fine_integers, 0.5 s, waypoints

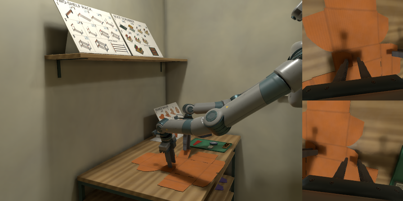R 697 -117 879, 1 14 -99, -9 -99 -15, 38. L 717 90 848, -3 -32 -95, -8 -94 33, 35. Base. Camera 187 1375 1412, 45 -88 -13, -89 -45 -2
69699,-11677,87891,-29926,1383,-87,3825,71715,8970,84826,28071,-1192,-267,3528,0,0,0

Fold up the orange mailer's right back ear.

70528,-3435,89362,-28451,1273,-207,3610,71715,8882,83886,27956,-1210,-191,3573,-2,21,6
